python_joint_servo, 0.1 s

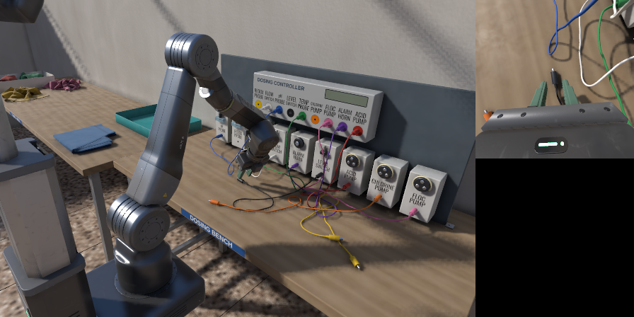R joints -3 34 89 38 54 -95, 545 87 46, 12 50 -86, 97 -24 0, 30. Torso joints 395. Base. Camera -241 -637 615, 65 63 -43, 70 -71 1
arm.servo_j([-0.057, 0.598, 1.548, 0.661, 0.936, -1.661])
arm.gripper.move(0.030)
torso.move(0.395)
base.move(0.000, 0.000, 0.000)

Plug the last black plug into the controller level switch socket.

arm.servo_j([-0.052, 0.609, 1.531, 0.655, 0.966, -1.695])
